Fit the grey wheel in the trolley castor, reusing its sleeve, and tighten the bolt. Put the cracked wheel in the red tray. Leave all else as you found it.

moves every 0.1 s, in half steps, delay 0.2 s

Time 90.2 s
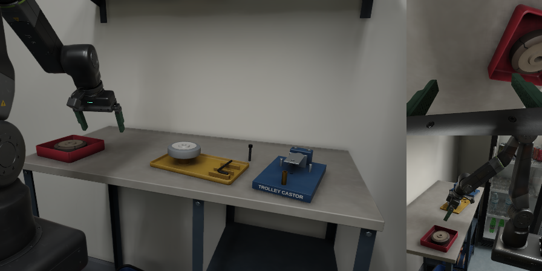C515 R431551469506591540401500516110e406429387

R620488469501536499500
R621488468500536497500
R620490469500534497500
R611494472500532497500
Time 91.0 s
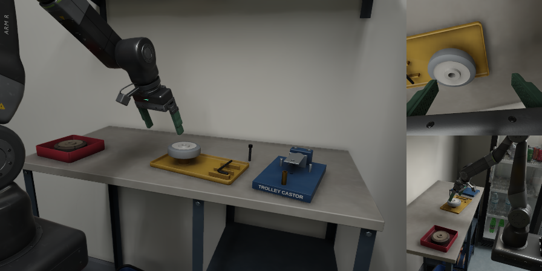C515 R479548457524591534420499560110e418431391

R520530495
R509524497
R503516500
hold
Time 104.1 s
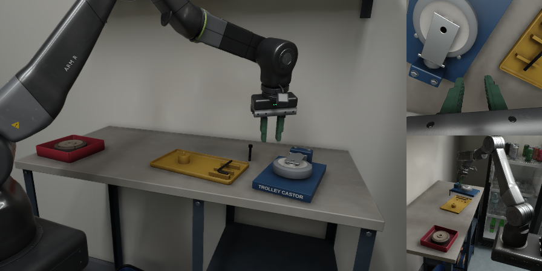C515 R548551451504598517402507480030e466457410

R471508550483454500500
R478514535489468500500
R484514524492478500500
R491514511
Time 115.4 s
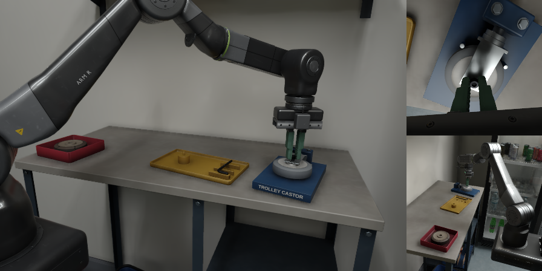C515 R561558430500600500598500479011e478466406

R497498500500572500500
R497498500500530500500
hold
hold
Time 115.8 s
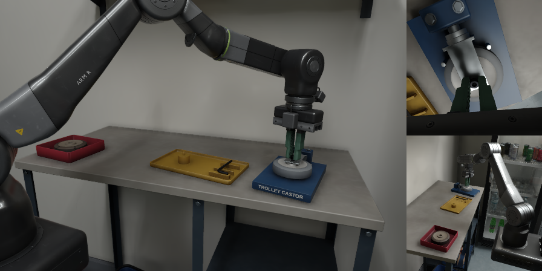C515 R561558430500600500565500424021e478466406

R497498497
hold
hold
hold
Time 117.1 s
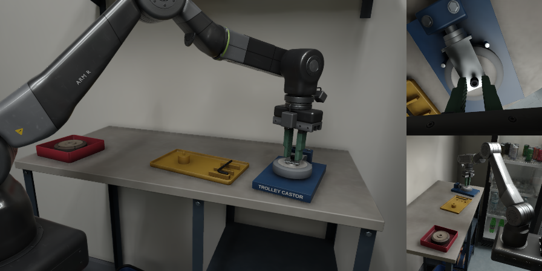C515 R561558430500600500564500423021e478466406

R499498499500382500500
R497500500500380500500
R497498500500380500500
R497498500500380500500
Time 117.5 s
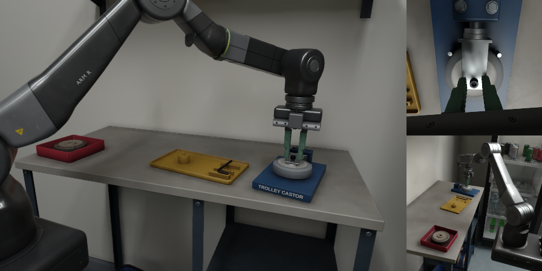C515 R562558430500600500598500481021e478466406

R499498499500380500500
R497498497500380500500
R496498498500380500500
R497498500500380500500
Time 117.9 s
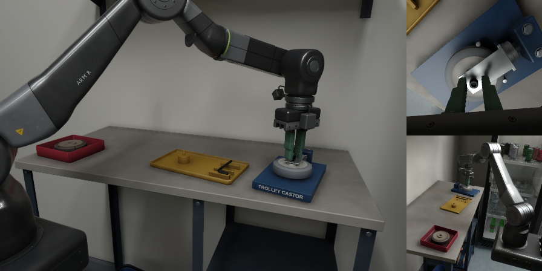C515 R562558430500600500576500565021e478466406

R497498500500380500500
R499498499500380500500
R499498499501380499500
R499498499500380500500
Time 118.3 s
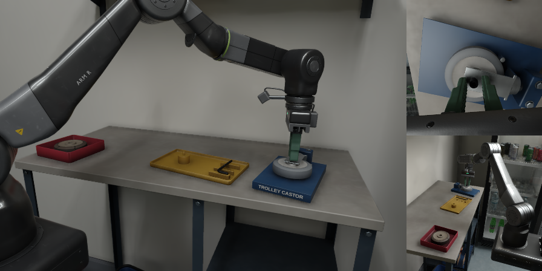C515 R561558430500600500486500599021e478466406

R496496498499380499500
R497498500499380499500
R497498500500380500500
R499498499500380500500
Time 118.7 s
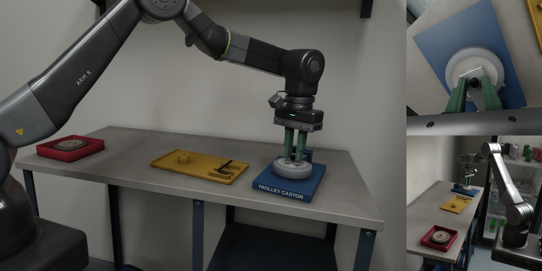C515 R561558430500600500420500560021e478466406

R497498497500380500500
R496498498500380500500
R497498500500380500500
R497498500500380500500
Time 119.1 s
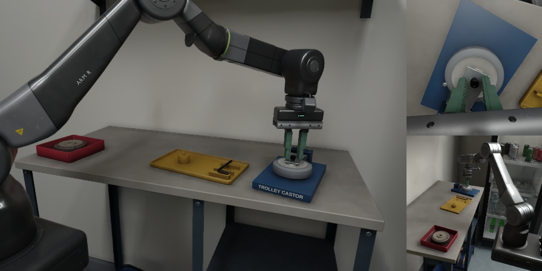C515 R561558430500600500403500476021e478466406

R499498499500380500500
R499498499501380499500
R499498499501380499500
R496496498499386499488
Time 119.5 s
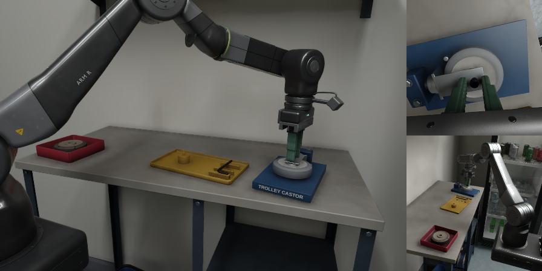C515 R562558430499600500458500409021e478466406

R497496500499426499500
R497498500500472500500
R499498499500494500500
R499498499500508500500
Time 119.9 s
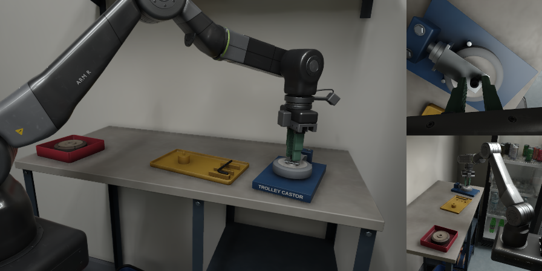C515 R561558430500600500523500403021e478466406

R497498500501550499500
R496498498501594499500
R497498500500616500500
R497498500501620501500
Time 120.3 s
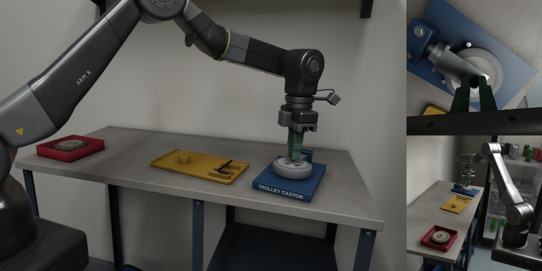C515 R562558430500600500499500400012e478466406

R497498500501620501497
R497498500500620500500
R497498500500620500500
R497498500500620500500
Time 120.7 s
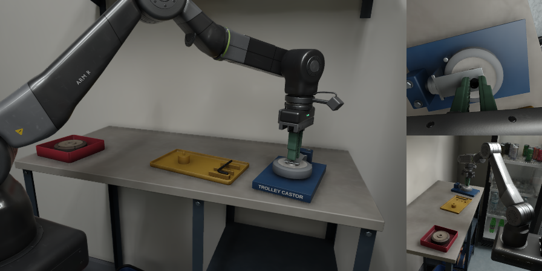C515 R562558430500600500422500438012e478466406

R497498500500620500500
R499498501501620499500
R499498501501620499500
R499498501500620500500
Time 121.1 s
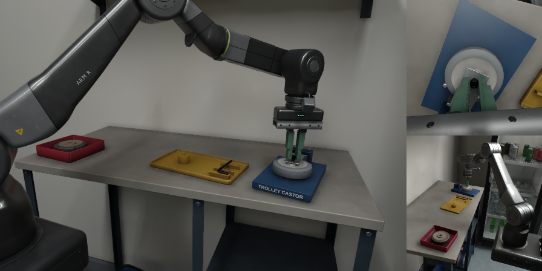C515 R561558429500600500402500522012e478466406

R499498501500620500500
R499498501501620499500
R499498501501620499500
R500498500501620499500
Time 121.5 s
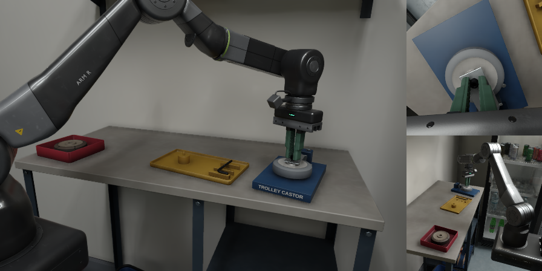C515 R561558430500600499456500590012e478466406

R500498500501620499500
R499498499501620499500
R499498499501620499500
R499498499501620499500
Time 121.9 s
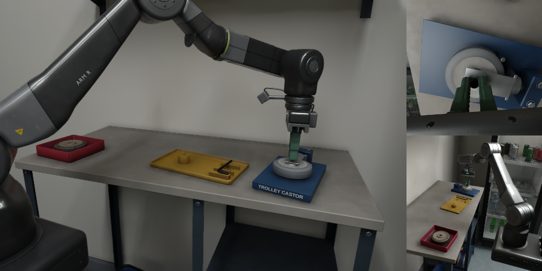C515 R561558430500600500542500591012e478466406

R499498499501620499500
R499498499501620499500
R499498499500622500500
R499498499500622500500
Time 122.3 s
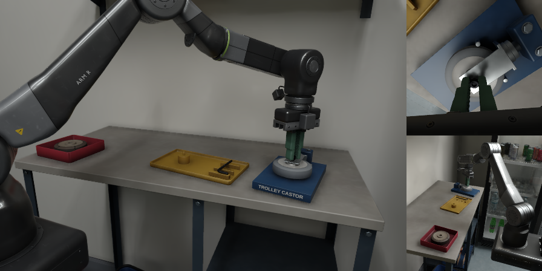C515 R561558430500600500599500513012e478466406

R497498500501620499500
R497498500501612499509
R497498500500572500500
R497498500500528500500
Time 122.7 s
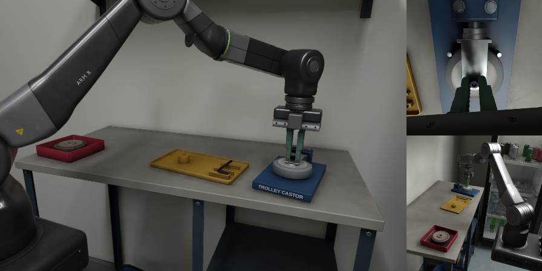C515 R562558430500600500579500439012e478466406

R497498500500506500500
hold
hold
hold
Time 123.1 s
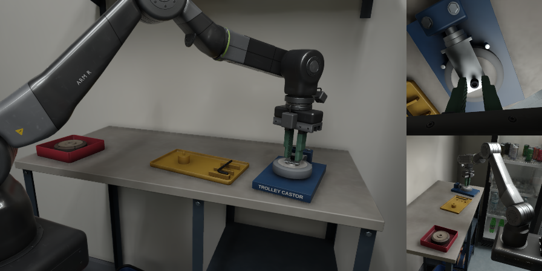C515 R561558430500600500564500423021e478466406

hold
R497498497500450500500
R497498497500402500500
R499498499500382500500
R497498500500380500500
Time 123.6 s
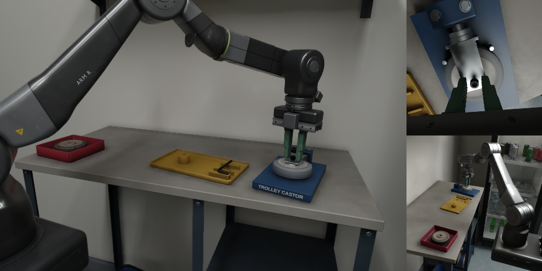C515 R561558430500600500587500450021e478466406

R497498500500380500500
R497498500501380499500
R499498499501380499500
R497498497500380500500
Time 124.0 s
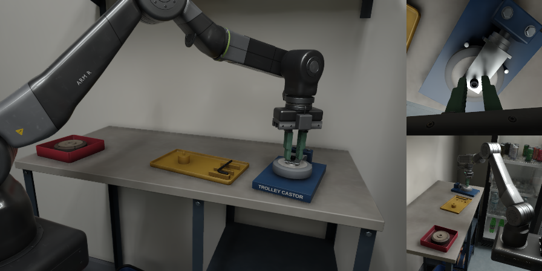C515 R561558430500600500589500546021e478466406

R499498499499380499500
R497498500499380499500
R497496500500380500500
R497496500500380500500
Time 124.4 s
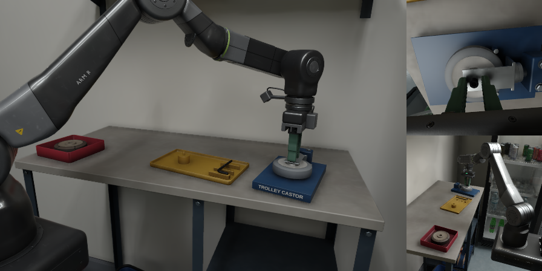C515 R562559430500600500530500595021e478466406

R499498499500380500500
R496498498500380500500
R497498497499380499500
R499498499499380499500
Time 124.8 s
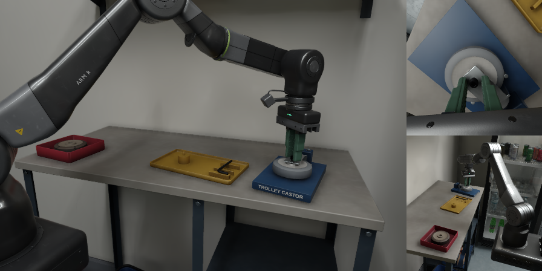C515 R561558430500600500445500583021e478466406

R497498500500380500500
R497498500500380500500
R499498499500380500500
R497498500499380499500
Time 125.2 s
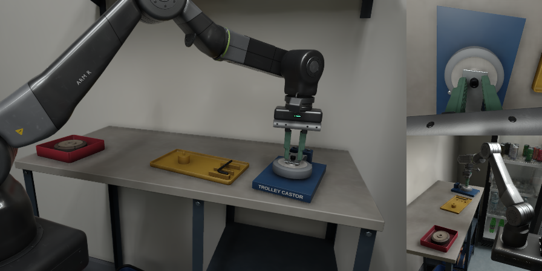C515 R561558430500600500400500498021e478466406

R497498500499380499500
R496498498500380500500
R499498499500380500500
R499498499500380500500
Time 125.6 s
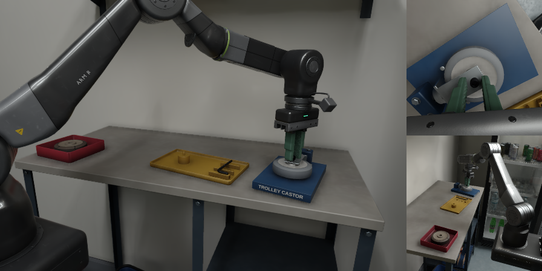C515 R561558430500600500431500428021e478466406

R497498500500380500500
R496498498500386500489
R497498497500426500500
R499498499501470499500
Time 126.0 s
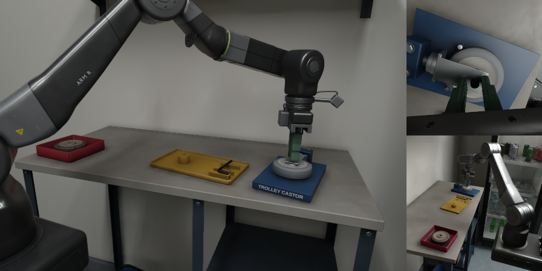C515 R561558430500600500511500401021e478466406

hold
R497498500500508500497
R497498500500550500500
R497498500500594500500
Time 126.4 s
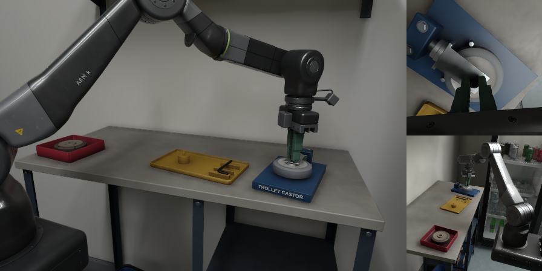C515 R561558430500600500522500402011e478466406

R497498500500616500500
R497498500500620500500
R497498500500620500500
R497498500500620500500
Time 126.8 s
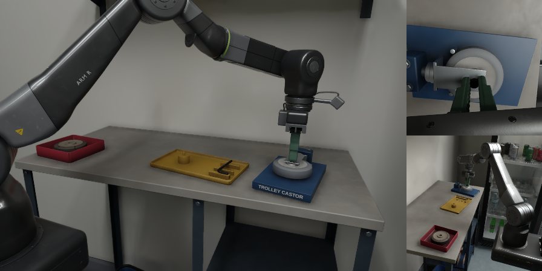C515 R561558430500600500447500415011e478466406

R497498500500620500500
R497498500501620499500
R497498500501620499500
R497498500500620500500
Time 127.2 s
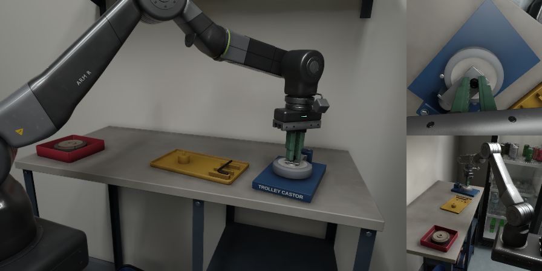C515 R561558430500600500401500488011e478466406

R497498500500620500500
R497498500500620500500
R497498500503622500500
R497498500503622500500
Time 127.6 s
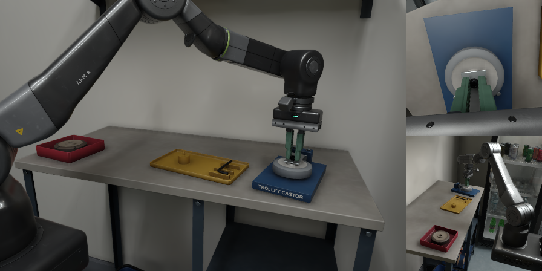C515 R561559430500600499437500578011e478466406

R497498500500620500500
R497498500500620500500
R497498500501620499500
R497498500501620499500
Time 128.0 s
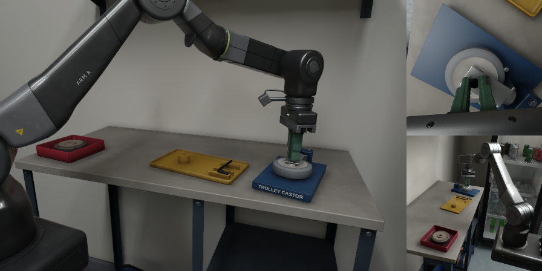C515 R561559430500600499511501599011e478466406

R497498500501620501500
R497498500503620500500
R497498500501620499500
R497498500500620500500
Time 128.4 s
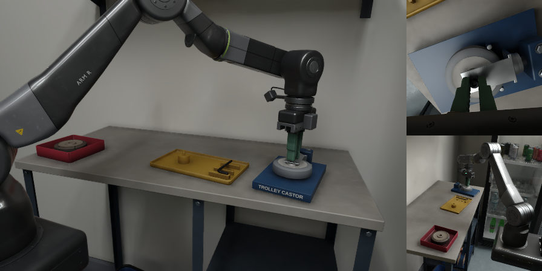C515 R561559430500600500584500554011e478466406

R497498500500620500500
R497498500501620499500
R497498500501620499500
R497498500503612500509
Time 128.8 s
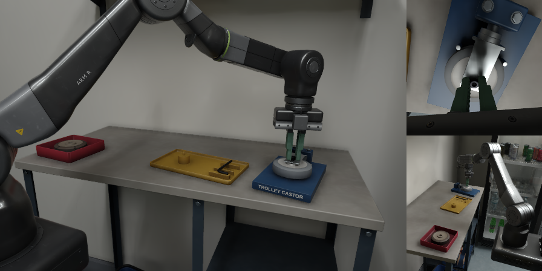C515 R561559430500600500595500468011e478466406

R497498500500572500500
R497498500500530500500
hold
hold
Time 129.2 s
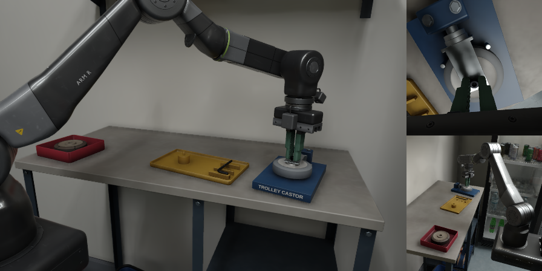C515 R561559430500600500564500423020e478466406

hold
hold
R499498499500450500500
R499496499500400500500
R499498499500382500500
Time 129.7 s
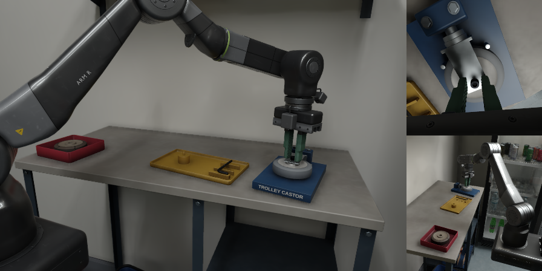C515 R561559430500600500567500426020e478466406

R496498498500380500500
R496498498500380500500
R497498500500380500500
R499498499500380500500
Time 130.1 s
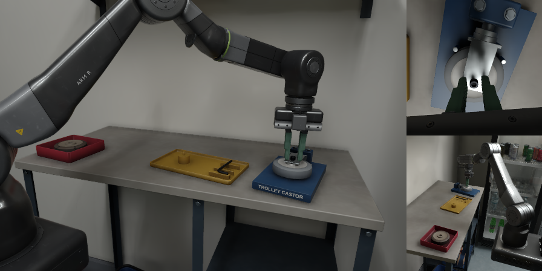C515 R561559430500600500600500504020e478466406

R499498499500380500500
R499498499500380500500
R497498500500380500500
R497498500500380500500
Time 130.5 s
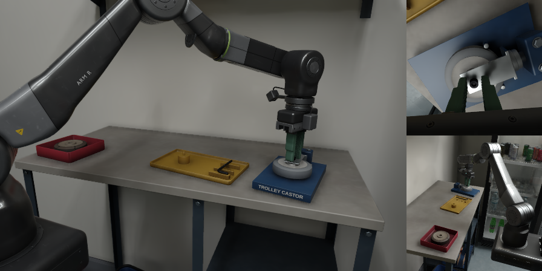C515 R562559430500600500560500580020e478466406

R496498498500380500500
R496498498500380500500
R499496499501380499500
R499496499501380499500
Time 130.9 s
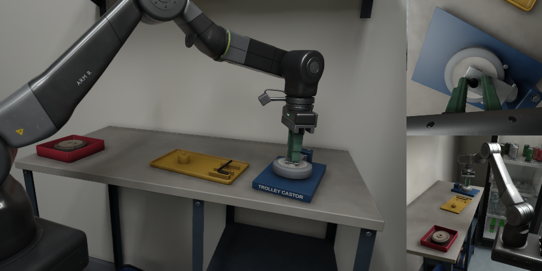C515 R561559430500600500475500597020e478466406

R499498499499380499500
R497498500499380499500
R497498500500380500500
R496498498500380500500
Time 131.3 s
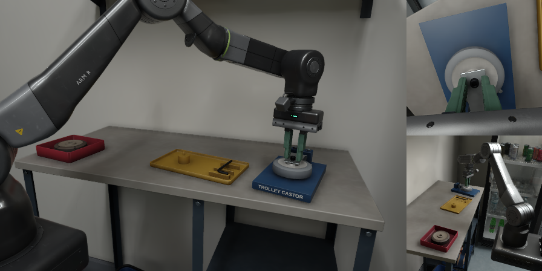C515 R562559430500600500409500541020e478466406

R499498499499380499500
R497498500499380499500
R497498500500380500500
R499498499500380500500
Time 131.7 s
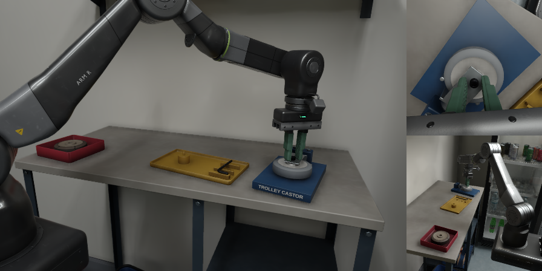C515 R562559430500600500411500455020e478466406

R499498499500380500500
R496498498500380500500
R496498498500388500489
R499498499500426500500
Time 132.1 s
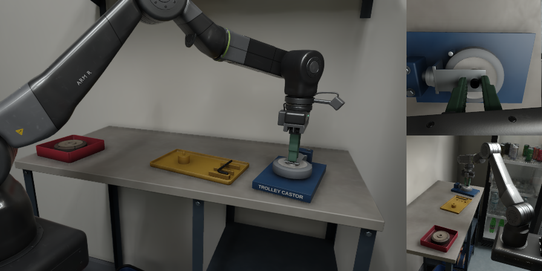C515 R562559430500600500479500402020e478466406

R499498499501470499500
hold
R497496500500508500500
R497496500500550500500
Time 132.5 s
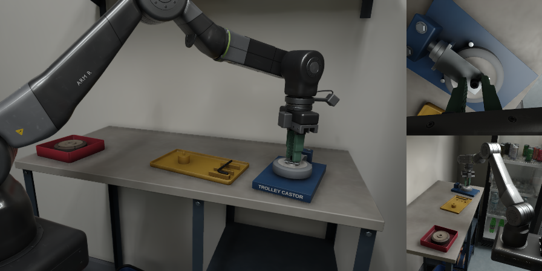C515 R562559430500600500524500403012e478466406

R497496500500594500500
R497496500500616500500
R497496500500620500500
R497496500500620500500
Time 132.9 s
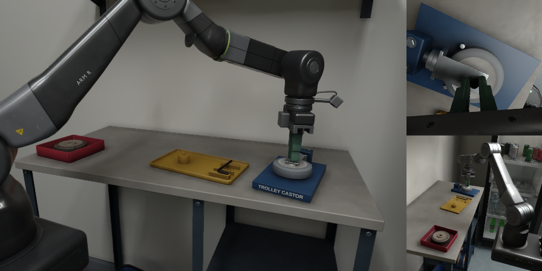C515 R562559430500600500477500403012e478466406

R497496500500620500500
R497496500501620499500
R497496500501620499500
R497496500500620500500
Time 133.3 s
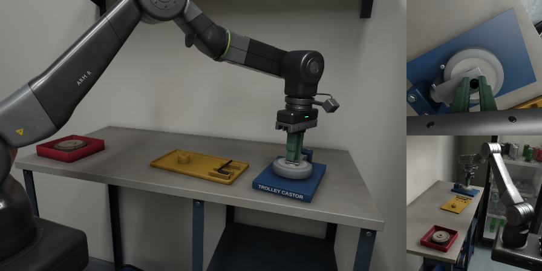C515 R561559430500600500410500457012e478466406

R497496500500620500500
R497496500500620500500
R499496501503620500500
R499496501501620499500
